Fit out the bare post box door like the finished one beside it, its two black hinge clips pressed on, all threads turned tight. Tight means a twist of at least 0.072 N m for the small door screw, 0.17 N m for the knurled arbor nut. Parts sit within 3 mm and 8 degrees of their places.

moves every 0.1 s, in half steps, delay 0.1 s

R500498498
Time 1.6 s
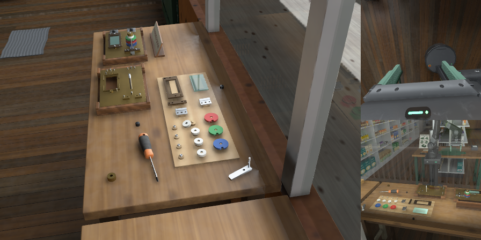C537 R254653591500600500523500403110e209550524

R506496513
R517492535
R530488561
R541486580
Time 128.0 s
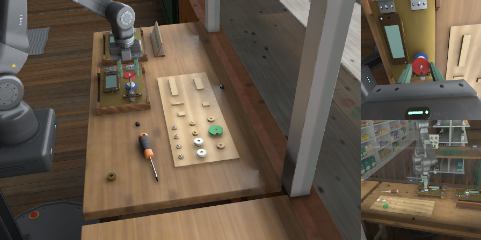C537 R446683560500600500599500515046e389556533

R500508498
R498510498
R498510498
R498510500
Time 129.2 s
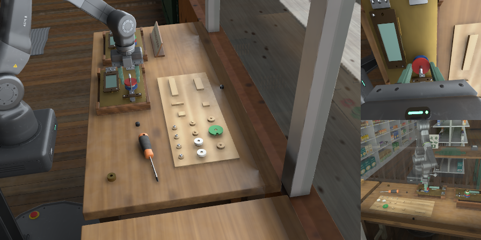C537 R446690559500600500599500515046e394558536

R498506498
R498502498
hold
hold
R498498498
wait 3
R500500500500500500510
hold
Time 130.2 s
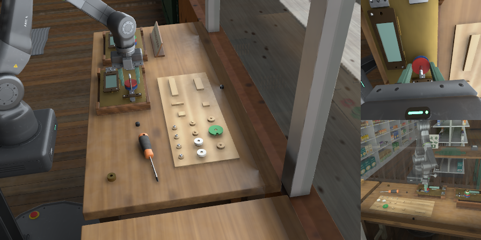C537 R446691559500600500599500515046e394559537

hold
hold
R498498498
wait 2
R498472498
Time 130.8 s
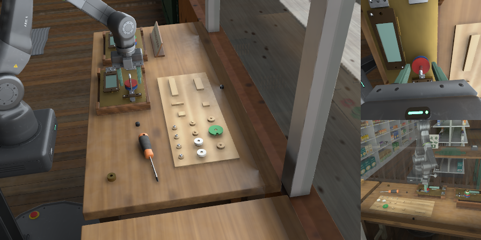C537 R446691559500600500599500515056e394559537

R501444496
R506418487
R516408476500500500492
R530412460
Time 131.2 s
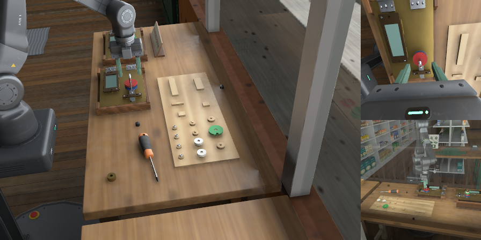C537 R447678558500600500599500515056e389555532

R541428444
R553452429
R561474420
R565490417
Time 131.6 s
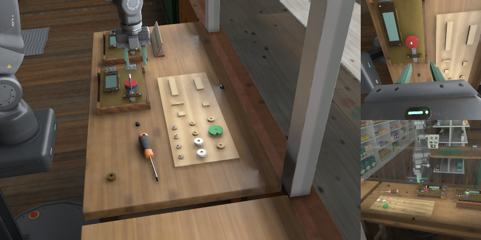C537 R457665545500600500599500515048e385552522

R566498415
R564500415
R563500417
R565500417
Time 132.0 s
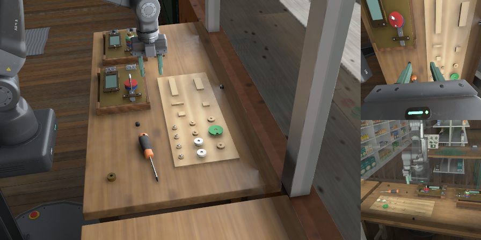C537 R471664527500600500599500515048e394554518

R565498417
R564498415
R563500417
R563502417500502498500
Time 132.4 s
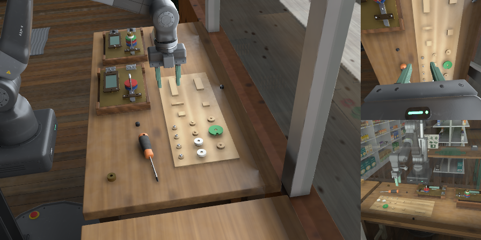C537 R486664509500600500599500515048e405558512

R563506419
R558520422
R553540429
R543558444
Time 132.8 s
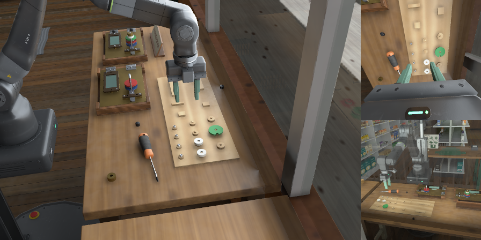C537 R500668492500600501599500514048e417565505

R530570460
R518578476
R508578487
R503568494
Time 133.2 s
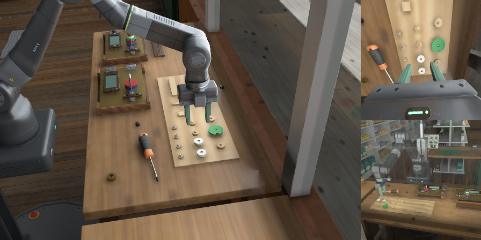C537 R506684484500600501599500514048e428574501

R500552498
R498526500
R498508500
hold
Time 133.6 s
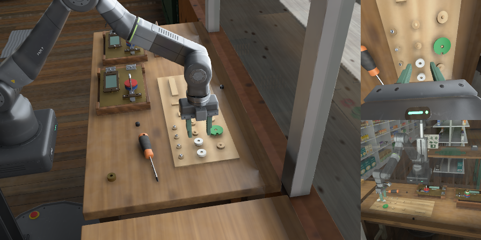C537 R506693483500600500599500514048e433580501

hold
hold
hold
R497496504
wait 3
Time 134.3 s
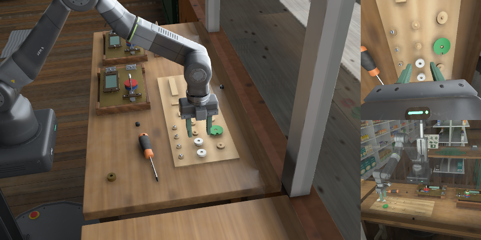C537 R506693483500600500599499514048e433579501

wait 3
R494514497500500500494
R493528493
R495530493
R498524498
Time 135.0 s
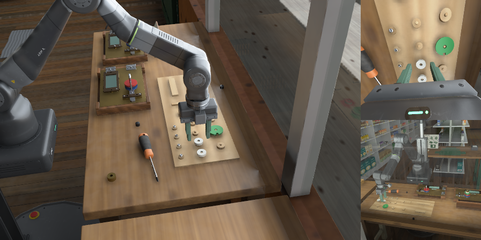C537 R506697482500600500599500514048e434581500

R498516500
R498508502
hold
hold
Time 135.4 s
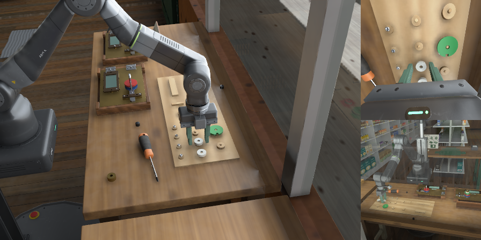C537 R506700482500600500599500514042e436583500

R500498500500500500481
hold
hold
hold
hold
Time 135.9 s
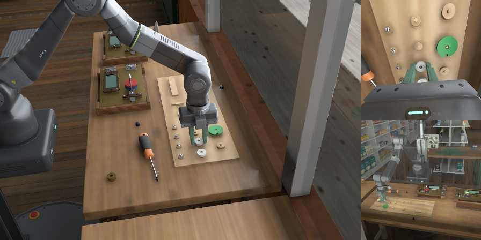C537 R506700482500600500599500514027e436583500

hold
R498498502500500500494
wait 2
R498488500
R498478500
R498468502
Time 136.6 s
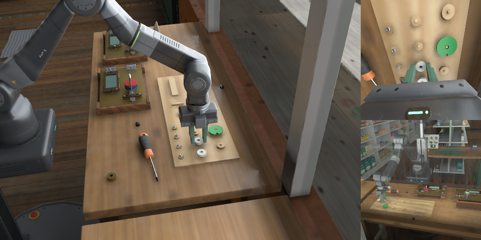C537 R506699482500600500599500514027e436582500

R493460505
R483440520
R470422536
R457424554
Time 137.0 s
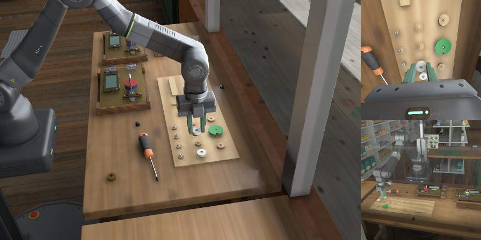C537 R504688485500600500599500514027e431577501

R447442567
R440460576
R435472581
R435482583
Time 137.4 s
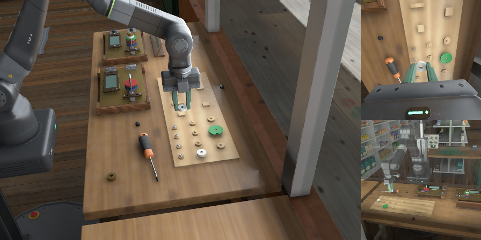C537 R492677500500600500599500514027e418566508

R435490583
R435496583
R433498583
R433498583
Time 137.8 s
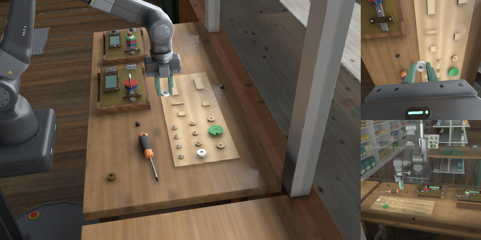C537 R479675518500600500599500514027e407560515

R435498583
R435500583
R435500581
R433500581
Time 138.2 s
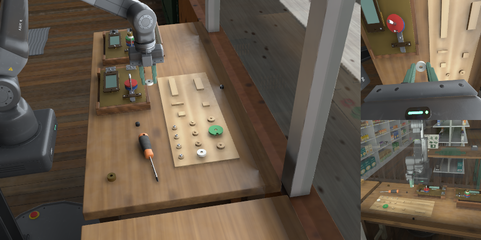C537 R465675536500600500599500514027e397556521

R433502581
R438504578
R445506571
R456512552
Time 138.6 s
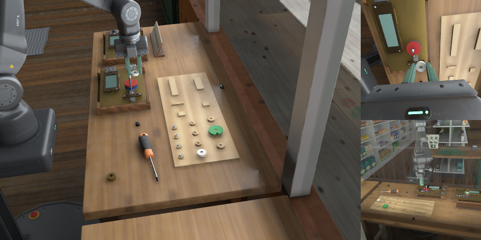C537 R451676553501600500599499514027e389554527

R470514536
R485510516
hold
R498500498
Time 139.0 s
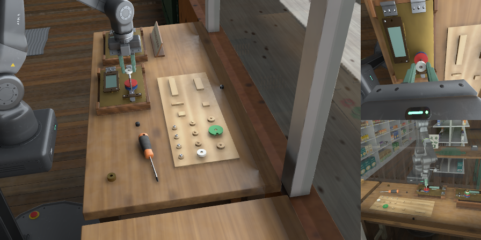C537 R446678560500600500599500514027e387554531

hold
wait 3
R501498496
hold
hold
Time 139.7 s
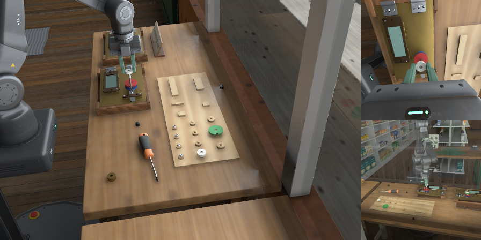C537 R446678560500600500599500514027e387554531

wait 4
R498502498
R498504498
R498508498
R500508500
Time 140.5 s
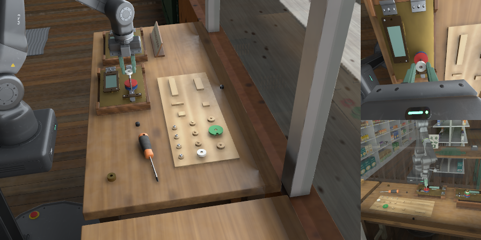C537 R446679559500600500599500514027e387554531

R500508500
R498510500
R498510498
R498510498
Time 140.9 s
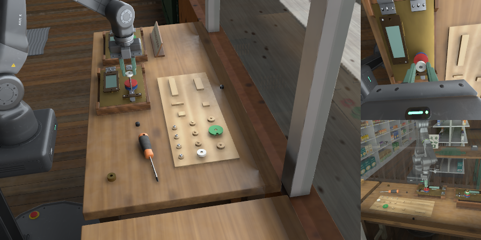C537 R446682560500600500599500514027e389555532

R498510498
R498510500
R500508500
R498508498
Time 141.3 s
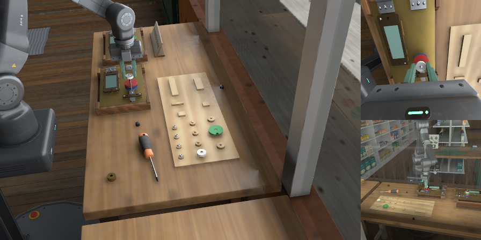C537 R446684560500600500599500514027e390556533

R498508498
R498510498
R498510498
R498510498
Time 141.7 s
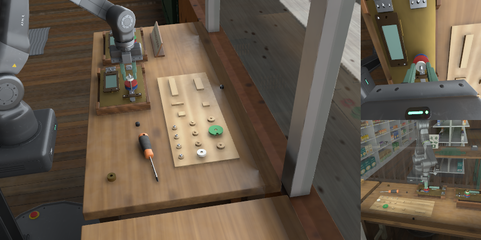C537 R446686560500600500599500514027e391557534

R498510498
R500510500
R500508500
R498508498
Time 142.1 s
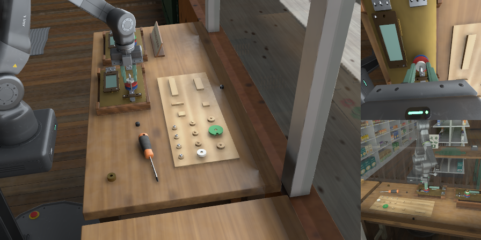C537 R446688560500600500599500514027e393558535

R498506498
hold
R498498498
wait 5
R500500500500500500510
R500500500500500500509
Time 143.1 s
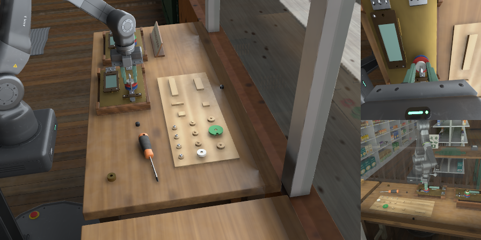C537 R446689559500600500599500514027e393558536

hold
hold
hold
hold
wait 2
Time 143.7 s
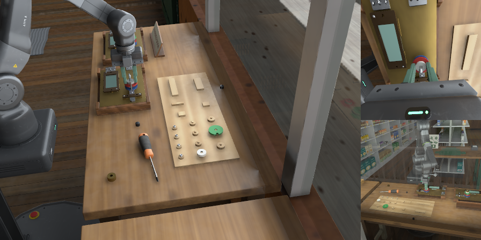C537 R446689560500600500599500514028e393558536

hold
R498498498
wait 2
R498490498
R498480498
R500468498
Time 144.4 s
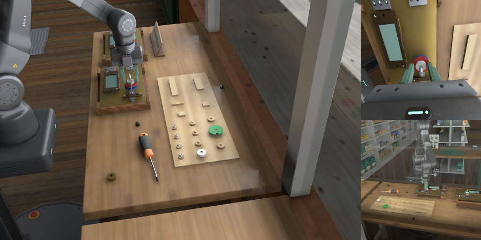C537 R446688559500600500599500514036e393558536

R505456495
R519436481
R536424465500500500532
R554434450
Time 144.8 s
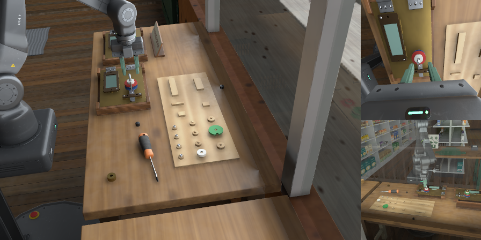C537 R449677557500600500599500514036e389555531

R570454440
R579474433
R581488431
R582496429
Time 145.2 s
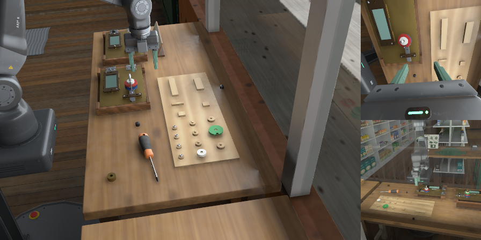C537 R464668544500600501599500514068e392554524

R582498429
R582498429500498498500
R581498431
R580498429
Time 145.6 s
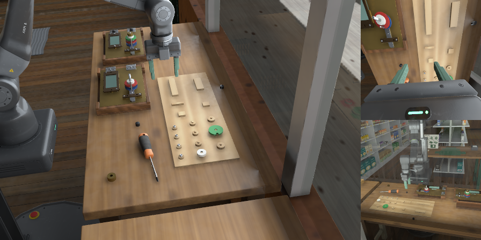C537 R483668529500600501599500515068e403559520

R580500429
R579500431
R581504431
R579514431
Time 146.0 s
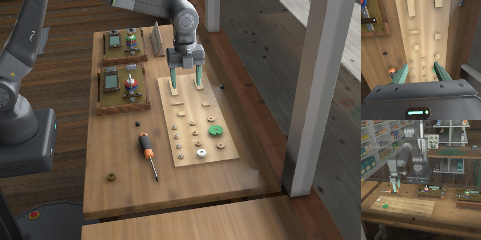C537 R500668514500600501599500515068e416566515

R575526434498498500500
R565542445
R553556456
R535570467500500498500
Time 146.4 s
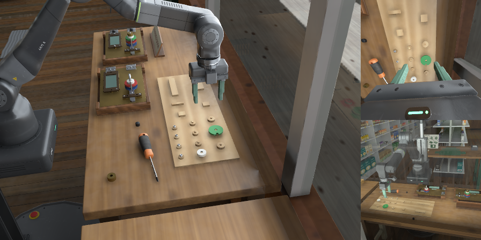C537 R516676501499600500599501516068e431577510

R521574479
R512566490
R505552497
R498528500
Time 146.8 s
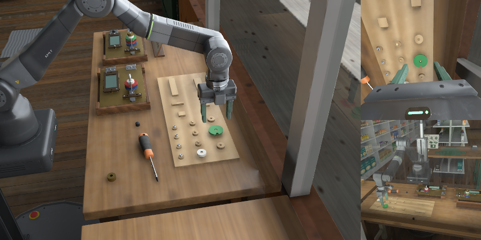C537 R521691497500600500599500516068e439587508

hold
R498498502
hold
hold
hold
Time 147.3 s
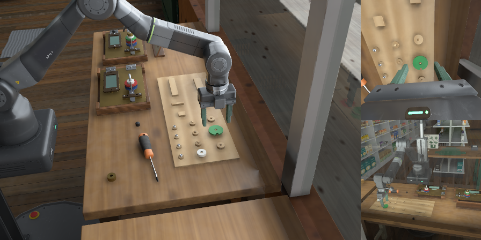C537 R521693497500600500599500516068e441589508

hold
R496498501
hold
R498498502
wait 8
R497514495500502500494
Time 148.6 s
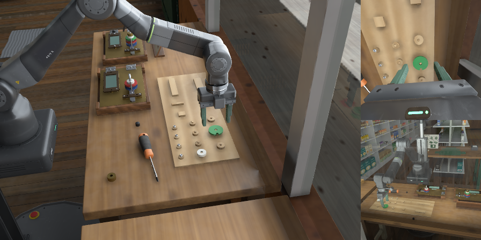C537 R521693497500600500599500516068e441589508

R497528491
R497530493500502500500
R498524498
R498516500
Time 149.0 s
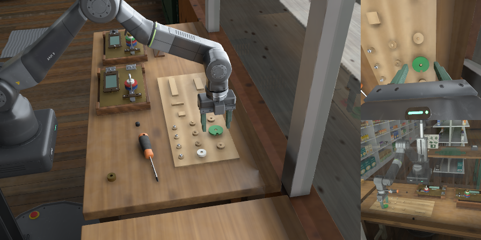C537 R521698496500600500599500515064e442591507

R498508500
R498502502
hold
R498498502500500500481
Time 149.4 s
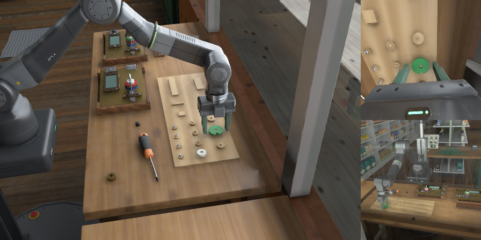C537 R521700496500600500599500515062e443592507

R498498500
hold
hold
R498498500500500500495
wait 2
R498488502
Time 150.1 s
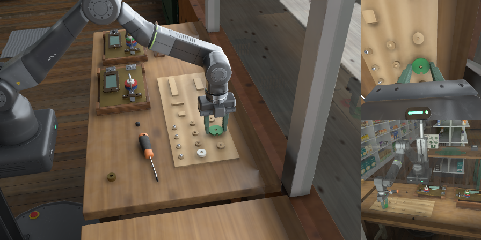C537 R521700496500600500599500515046e443592507

R498478502
R496468501
R493458503
R479438515
